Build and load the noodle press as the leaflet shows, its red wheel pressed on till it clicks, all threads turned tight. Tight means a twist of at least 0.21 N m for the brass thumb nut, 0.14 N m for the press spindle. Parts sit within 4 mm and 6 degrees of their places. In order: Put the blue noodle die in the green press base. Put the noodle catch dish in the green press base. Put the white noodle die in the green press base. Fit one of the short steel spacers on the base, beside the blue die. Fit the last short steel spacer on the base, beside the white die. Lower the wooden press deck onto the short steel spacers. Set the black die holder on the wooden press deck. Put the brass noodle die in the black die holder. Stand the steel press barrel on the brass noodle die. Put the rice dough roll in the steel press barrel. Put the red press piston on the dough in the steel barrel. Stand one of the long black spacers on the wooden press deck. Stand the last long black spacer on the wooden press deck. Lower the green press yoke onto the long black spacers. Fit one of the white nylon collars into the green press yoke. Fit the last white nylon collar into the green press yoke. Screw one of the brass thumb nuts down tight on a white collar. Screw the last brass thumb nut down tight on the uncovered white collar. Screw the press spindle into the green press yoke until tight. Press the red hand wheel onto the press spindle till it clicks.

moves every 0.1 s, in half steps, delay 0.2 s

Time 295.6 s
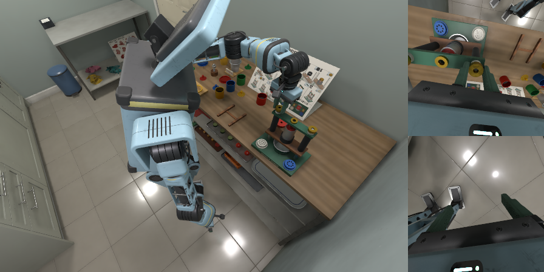C553 R480833329500600500514500401110e466704312 L566654399501600500453500588031e523614462

L501498502500608500500
L501498502500608500500
L501498502500600500500
L501498502500564500500
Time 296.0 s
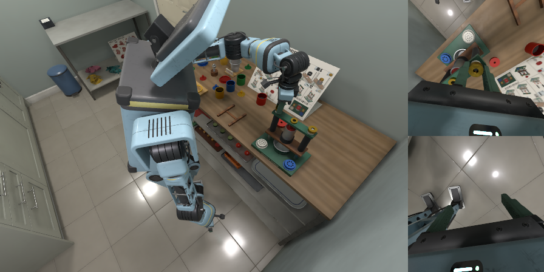C553 R480833329500600500514500401110e466704312 L566654399501600500533500594031e523614462

hold
L501496502500504500500
hold
hold
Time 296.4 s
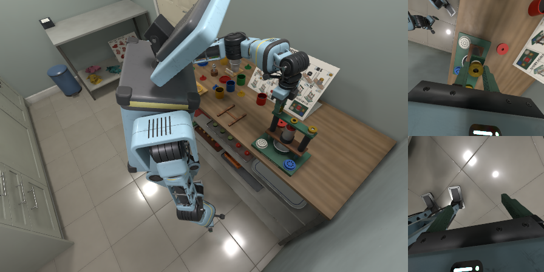C553 R480833329500600500514500401110e466704312 L566654399501600500573499568031e523614462

L501496502500452500510
L501496502500406500508
L500498500500392500500
L499502498500392500500
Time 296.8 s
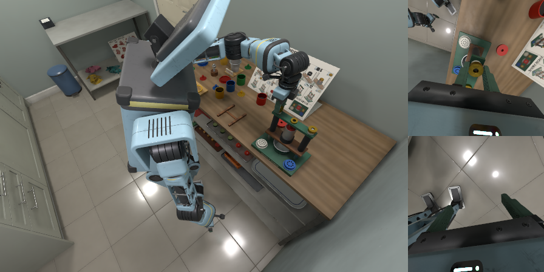C553 R480833329500600500514500401110e466704312 L566654399501600500564499577036e523614462

L499502498500392500500
L500500500500392500500
L500500500500392500500
L500500500500390500500
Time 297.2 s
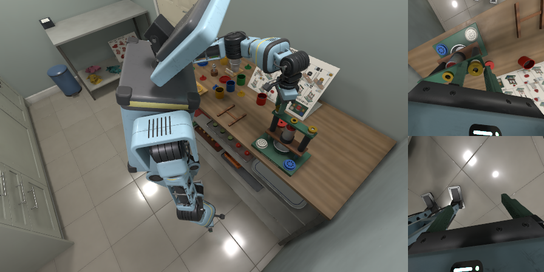C553 R480833329500600500514500401110e466704312 L566654399501600500486500599039e523614462

L500500500500392500500
L500498500502392499500
L500498500502392499500
L500500500500390500500
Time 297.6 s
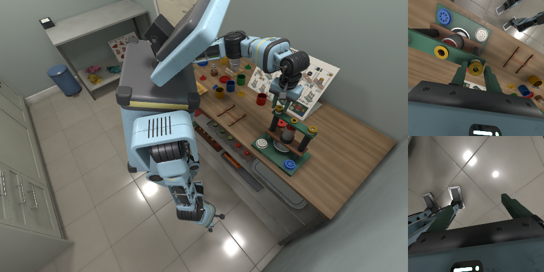C553 R480833329500600500514500401110e466704312 L566654399500600500418500557039e523613462

L500502500499390498500
L500500500499390498500
L500500500500392500500
L500500500500392500500
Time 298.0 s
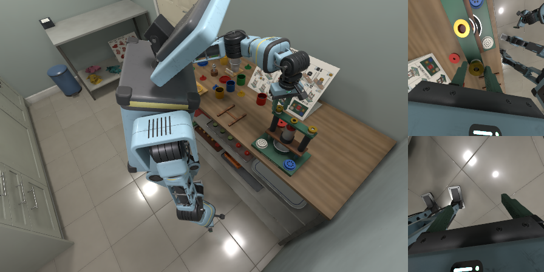C553 R480833329500600500514500401110e466704312 L566654399501600500403501477039e523612462

L500500500500392500500
L500498500500390500500
L500500500500390500500
L500500500502392499500
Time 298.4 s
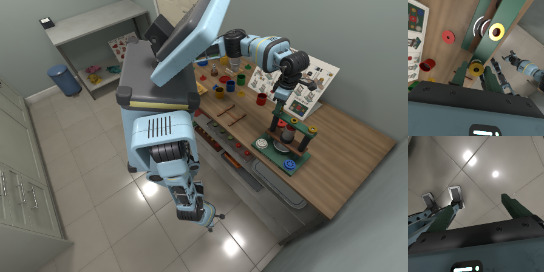C553 R480833329500600500514500401110e466704312 L566654399501600500450501413039e523612463

L500500500502392499500
L500500500500390500500
L500500500500392500500
L500500500500392500500
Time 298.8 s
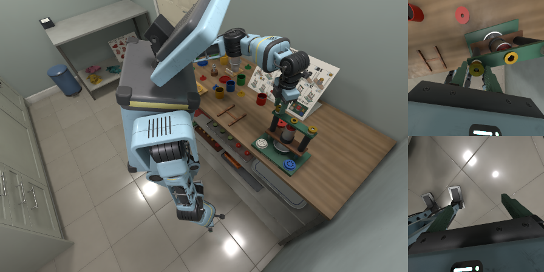C553 R480833329500600500514500401110e466704312 L566654399501600501531500405039e522611462

L499500498500392500500
L500500500500392500500
L500500500500390500500
L500500500500398500500
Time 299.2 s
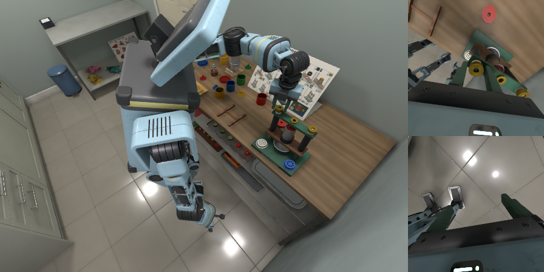C553 R480833329500600500514500401110e466704312 L566654399501600500591500458039e522610462

L500498500500438500500
L500498500500478500500
hold
hold
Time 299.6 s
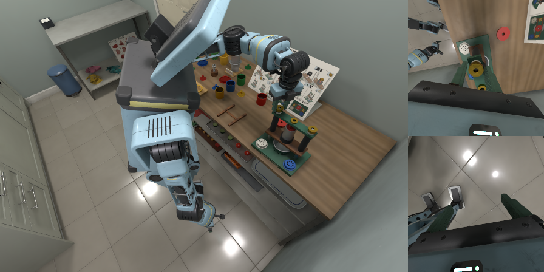C553 R480833329500600500514500401110e466704312 L566654399501600500597499525039e522608462

L500500500500502500492
hold
hold
L500500500500500500492
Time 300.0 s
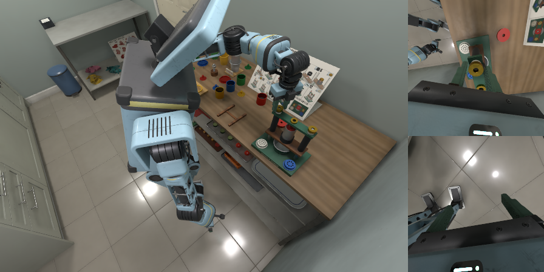C553 R480833329500600500514500401110e466704312 L566654399501600500596499527039e522608462

hold
hold
L500500500500508500500
L500502500500546500500
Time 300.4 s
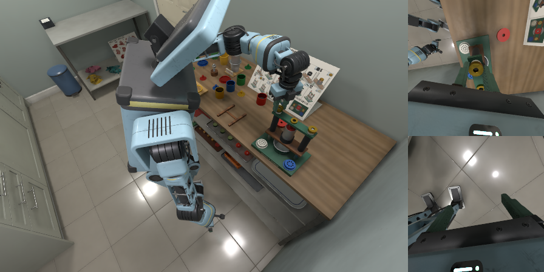C553 R480833329500600500514500401110e466704312 L566654399501600500596499526031e522608462

L500502500500586500500
L500502500500606500500
L500502500500610500500
L500502500500608500500
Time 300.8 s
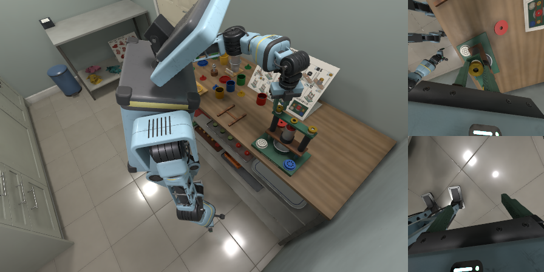C553 R480833329500600500514500401110e466704312 L566654399501600500600499493031e522609462

L500502500500608500500
L500502500500608500500
L498502501500610500500
L498502501500610500500
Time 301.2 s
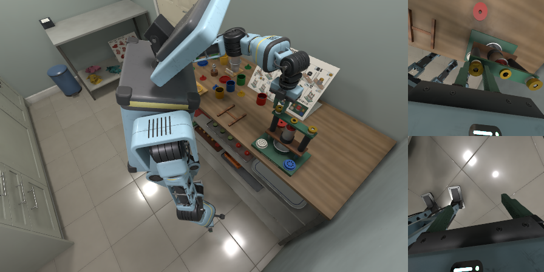C553 R480833329500600500514500401110e466704312 L566654399501600500562500421031e522610462

L498502501501608502500
L498502501501608502500
L498502501501610502500
L499502503501610502500
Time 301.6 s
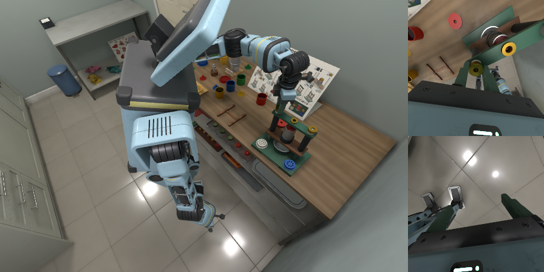C553 R480833329500600500514500401110e466704312 L566654399501600501484501401031e523611462

L499502503501608502500
L499502503501608502500
L499502503499610503500
L499502503499608503500
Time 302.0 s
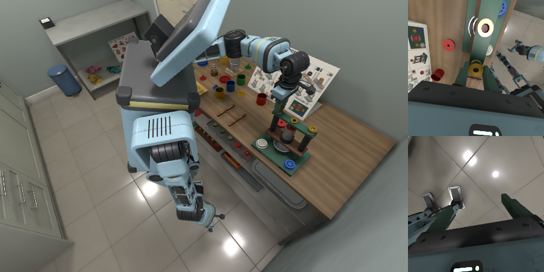C553 R480833329500600500514500401110e466704312 L566654399501600501416501445031e523612462

L499500503500608500500
L499500503500610500500
L499500503500610500500
L501500502501608502500
